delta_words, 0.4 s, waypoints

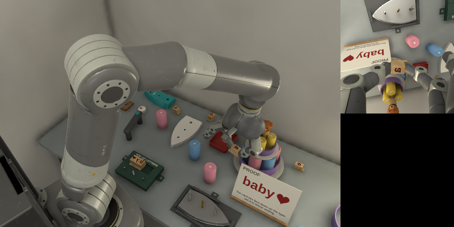R 165 752 606, -7 99 8, -68 -10 73, 22, tips 0 -23 176, 30 95 176, 0 23 178, -30 95 176. Base. Camera 996, -4 70 71, 100 5 0

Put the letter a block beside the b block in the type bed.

R left 101 down 48 away 18 ccw 33 tipleft 1 close 15t500514494i500500500m500478491r500500500
